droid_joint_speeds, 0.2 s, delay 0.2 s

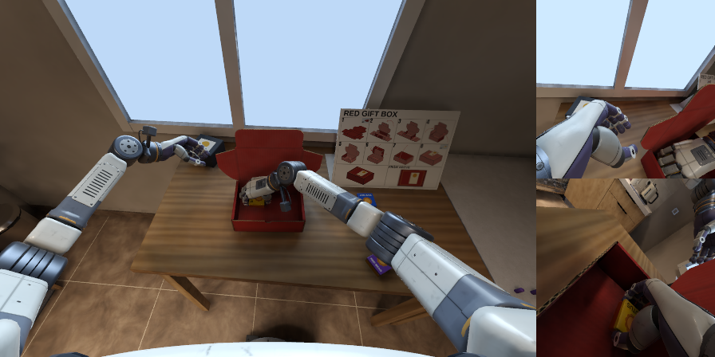R joints 47 10 -62 58 76 -50 -65, 588 42 24, 17 5 -98, 1 100 5, 52, tips 15 13 124, 21 80 126, 5 80 125, -13 80 122, -27 77 109. L joints 37 40 -33 73 93 -49 10, 654 216 188, -6 -76 -64, -100 8 0, 28, tips 15 -25 125, 21 -69 125, 4 -68 125, -12 -69 122, -28 -71 109. Torso joints 842. Base. Head 0 50. Camera 127 0 709, 64 0 -77, 0 -100 0

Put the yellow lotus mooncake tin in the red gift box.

[0.00, 0.00, 0.00, 0.00, 0.00, 0.00, 0.00, 0.30, 0.003, -0.039, 0.000, 0.000, 0.041, -0.002, 0.000, 0.038, 0.000, 0.000, 0.036, 0.000, 0.000, 0.051, 0.000, 0.00, 0.00, 0.00, 0.00, 0.00, 0.00, 0.00, 0.71, 0.000, 0.000, 0.000, 0.000, 0.000, 0.000, 0.000, 0.000, 0.000, 0.000, 0.000, 0.000, 0.000, 0.000, 0.000, 0.000, 0.000, 0.000, 0.00, 0.00, 0.00]
